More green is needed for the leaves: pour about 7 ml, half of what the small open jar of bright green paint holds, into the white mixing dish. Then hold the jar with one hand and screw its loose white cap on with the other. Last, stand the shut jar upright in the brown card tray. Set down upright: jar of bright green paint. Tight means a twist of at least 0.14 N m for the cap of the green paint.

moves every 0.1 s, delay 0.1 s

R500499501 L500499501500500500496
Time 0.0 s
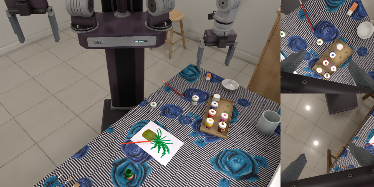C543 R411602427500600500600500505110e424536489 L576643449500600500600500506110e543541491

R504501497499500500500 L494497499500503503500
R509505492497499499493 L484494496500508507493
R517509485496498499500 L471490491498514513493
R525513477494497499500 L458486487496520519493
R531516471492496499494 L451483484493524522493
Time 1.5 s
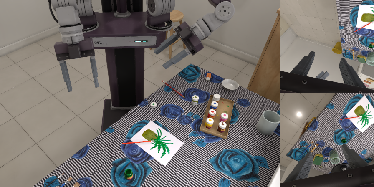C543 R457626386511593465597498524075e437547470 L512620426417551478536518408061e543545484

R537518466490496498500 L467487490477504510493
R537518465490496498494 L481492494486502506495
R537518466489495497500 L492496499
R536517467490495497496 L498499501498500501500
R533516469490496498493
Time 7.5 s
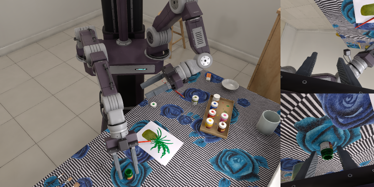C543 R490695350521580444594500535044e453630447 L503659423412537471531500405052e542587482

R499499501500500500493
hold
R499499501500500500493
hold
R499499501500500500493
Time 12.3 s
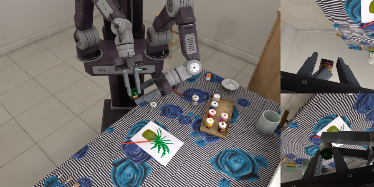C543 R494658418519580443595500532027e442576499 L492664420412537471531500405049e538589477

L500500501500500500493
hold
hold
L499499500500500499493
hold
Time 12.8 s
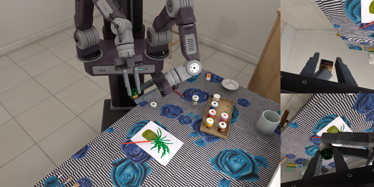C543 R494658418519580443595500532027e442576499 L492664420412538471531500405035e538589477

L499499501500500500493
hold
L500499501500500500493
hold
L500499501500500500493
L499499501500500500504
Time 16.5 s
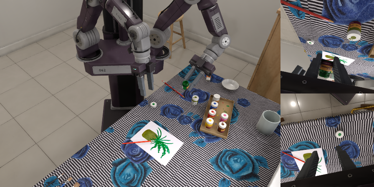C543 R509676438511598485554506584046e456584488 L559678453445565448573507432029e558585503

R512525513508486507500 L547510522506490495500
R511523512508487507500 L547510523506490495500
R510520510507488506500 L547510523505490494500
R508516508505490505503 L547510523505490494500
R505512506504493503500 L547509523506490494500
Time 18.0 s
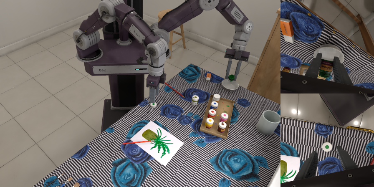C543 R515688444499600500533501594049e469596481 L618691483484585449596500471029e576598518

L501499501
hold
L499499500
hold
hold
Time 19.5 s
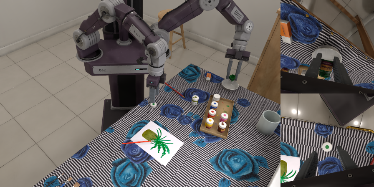C543 R515689444499600500533501594049e469596481 L619691484485585450596500471029e576598518

R498523500 L500498501508500497500
R499524500 L499498501511500497500
R499520501 L498499502513500496500
R499513500500500499493 L499499503514500496500
R499506500 L500498503515500495500
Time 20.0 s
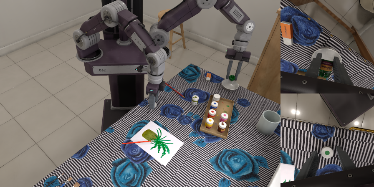C543 R515700444500600500533500595039e472600478 L619691484490594468596500471029e571594513

R499502500500500500493 L500498503515500495500
L500498502515500495500
R499499501500500500493 L500498502515500495500
L500498502514500495500
L500498501513500496500
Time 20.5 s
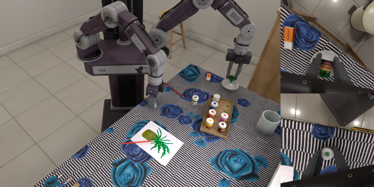C543 R515700444499600500533500594030e472600478 L619691485498600494596500471029e567591505

L500498501511500497500
R499498500500499500493 L500498501508500497500
R499493500500494500504
R499485500500489499500
R499477501500484499500
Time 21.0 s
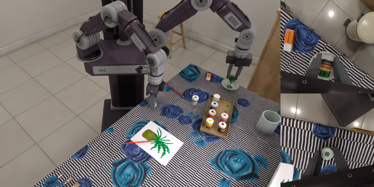C543 R515698444500600500525500597030e471599479 L620690486502600506596500472029e566591501

R499472501500480500500
R498468499500475500500
R496465496500471500500
R490464491501469500500
R485464486500468500500
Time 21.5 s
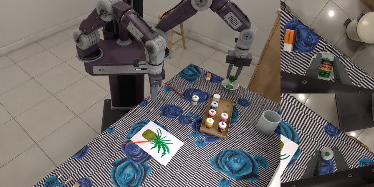C543 R513681442501600500479500598030e466594481 L620690486502600506596500472029e566591502

R482465482500466500500
R481466480500466500500 L499499500501500500500
R480466480500466501500
R480467480499466501500
R481470482499468500500 L499499501
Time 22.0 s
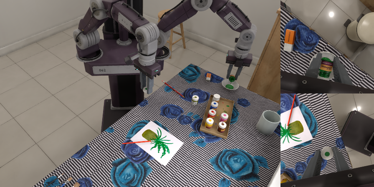C543 R503661430500600500423500563030e461592478 L620690485502600507596500472029e566592501

R483472484500471500500
R484474485500474500500
R485476485500475500500
R486477486499476500500
R487478487499478500500
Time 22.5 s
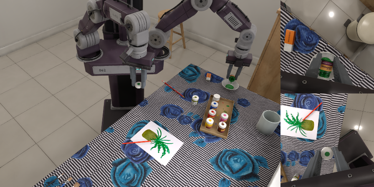C543 R496649423501600500403500526030e459594473 L619690486502600507596500472029e566591501

R489481490500481500500
R491486492500486501500
R495493496500492501500
hold
hold
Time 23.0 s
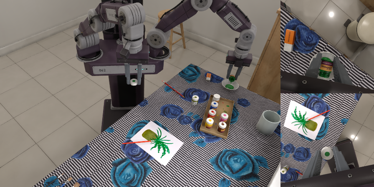C543 R493643419500600500400500505030e460600467 L620690486502600507596500472029e566591501

R499499501
hold
hold
hold
L499499500499500500500
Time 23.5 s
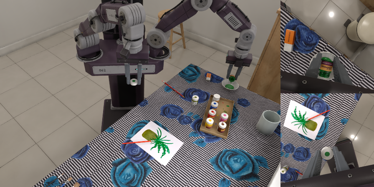C543 R493643419500600500400500505030e460601467 L619690486502600507596500472029e566591501

L499499500496500501500
L499499500493500502500
L499500500490500503500
L498500500487500504500
L498500499483500505500
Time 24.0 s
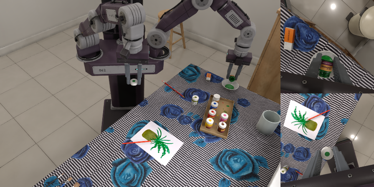C543 R493643419500600500400500505030e460601467 L619691485498600493596500471029e567591505

L499499498481500506500
L499498498480500506500
L498497497479500507500
L496496496479501507500
L491494493479502507500
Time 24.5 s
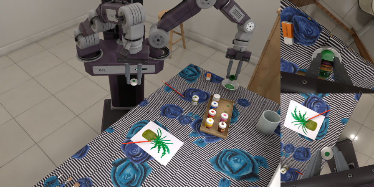C543 R493643419500600500400500505030e460601467 L619690483487590459596501471029e573595515

L471490484481509509500
L449486474484517511500
L435485468489522511500
L429485467493524510500
L428485467495525509500
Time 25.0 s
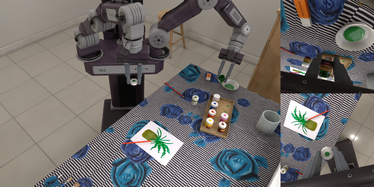C543 R493643419500600500400500505030e460601467 L590683468455572447580506441029e572595513

L429485468496526509500
L429486469496526509500
L429486469496525509500
L430485469496524509500
R499500501500500499500 L430485469497524509500
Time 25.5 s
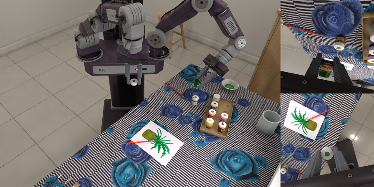C543 R493643419500600500400500505030e460601467 L555676450426560469546511412029e565592497

L431486470497524508500
L431486470496524508500
L432486470496524508500
L432487470496523509500
L433487470496523509500
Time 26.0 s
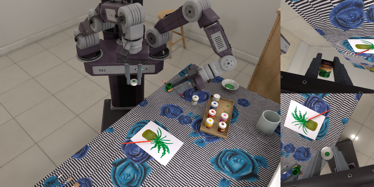C543 R493643419500600500400500505030e460600467 L520669433412547501503508400029e554597476

L434487471496522508500
L438488473496521507500
L445489476497518506500
L458492483498513505500
L471494489498508504500
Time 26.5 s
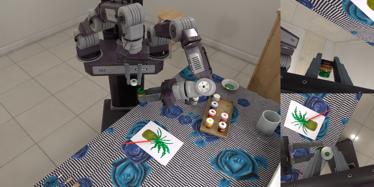C543 R493643419500600500400500505030e460600467 L496664421412539527471501404029e540610458

R499499502 L485497495499504502500
hold
hold
hold
hold
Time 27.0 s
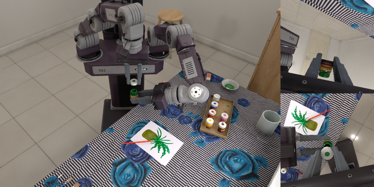C543 R493643419500600500400500505030e460600468 L492664420412537529468500405029e538613456

hold
hold
R498500502
hold
R499499501
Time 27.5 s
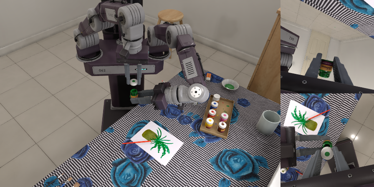C543 R493643419500600500400500505030e459599468 L492664420412537530468500405029e538613456

hold
hold
hold
hold
hold
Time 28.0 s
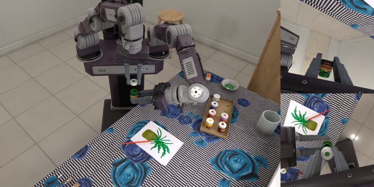C543 R493643419500600500400500505030e460599468 L492664420412538530468500405029e538613456

hold
hold
hold
hold
hold
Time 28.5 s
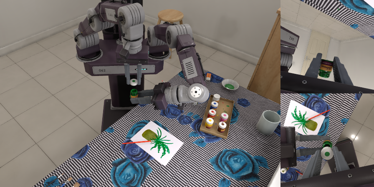C543 R493643419500600500400500505030e460599468 L492664420412538530468500405029e538613456

R499504501
R499509501499500501500
R499514502
R499517502
R499516501
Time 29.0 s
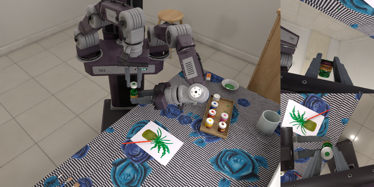C543 R493650419499600500400499505030e458596471 L492664420412538530468500405029e538613456

R498513501500499500500
R499510501500495500500
R499507501500490500500
R499504501500482499500
R499502501500476499500
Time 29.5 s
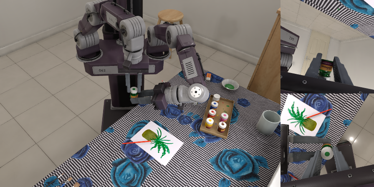C543 R493654419500600500400500490030e457595472 L492664420412538530468500405030e538613456

R499501501500477500500
R499501501500482500500
R499501502500489500500
R499502502
R499502502
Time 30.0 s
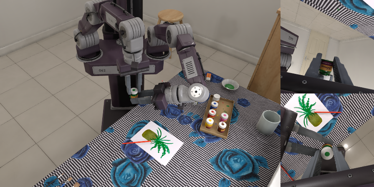C543 R493655419500600500406500465030e457594472 L492664420412538528469500405030e538612457

hold
hold
hold
hold
R499501501500511500500 L499498501500500500500
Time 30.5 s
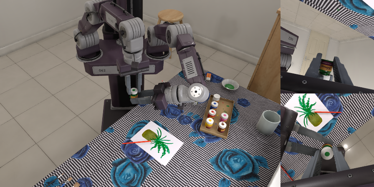C543 R493655419500600500406500465030e457594472 L492664420412538529469500405030e538612457

R499501501500524500500 L499498501500497500500
R500502501500538500500 L499498501500494500500
R500502501500549500500 L499498501500491500500
R500501501500554500500 L499498501500491501500
R500501500500555500500 L499498501500491501500
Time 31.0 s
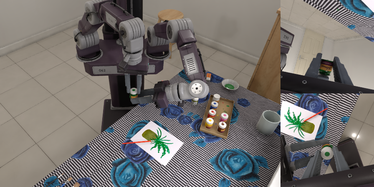C543 R493655419500600500409500541030e457594472 L492664420409537517481500402030e538607460

R500502500500555500500 L499498500500491500500
R499502500500555500500 L499498501500491500500
R499502500500555500500 L499498501500491500500
R499501500500555500500 L500498501500491500500
R499501500500555500500 L500498501500491500500
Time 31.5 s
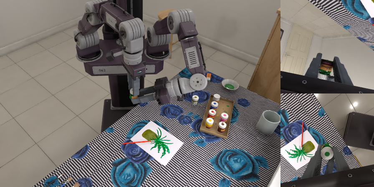C543 R493655419500600500473500596030e457595471 L492664419407538503497500400030e539600466

R499502500500555501500 L499498501500491500500
R498502500500556501500 L499498501499492500500
R498502500499556500500 L500498501499492500500
R498502500499555500500 L500498501499491501500
R498501501500555500500 L500498501499491501500
